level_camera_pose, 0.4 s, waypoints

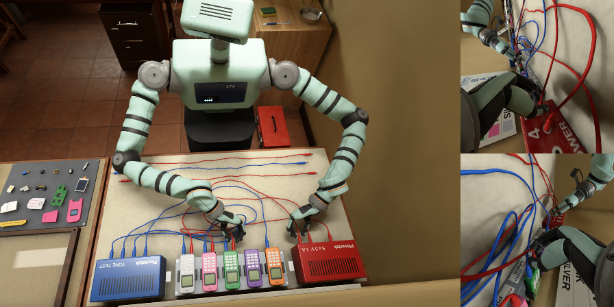R 39 843 174, 5 74 -68, 100 0 8, 15, tips 13 27 104, 21 54 105, 6 54 105. L 263 843 193, 6 73 -68, 100 0 8, 16, tips 13 -25 104, 20 -54 105, 6 -55 105. Base. Camera 892, 3 86 51, 100 -4 0
R510711293505574432600500508015t500500500i500500500m500500500 L566711298506573432600500508016t500500500i500500500m500500500 B500500500

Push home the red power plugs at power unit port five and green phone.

R508703296504585447600500508019t500496500i499501500 L566703301504585447600500509019t500502500i500499500m499500500 B499500500
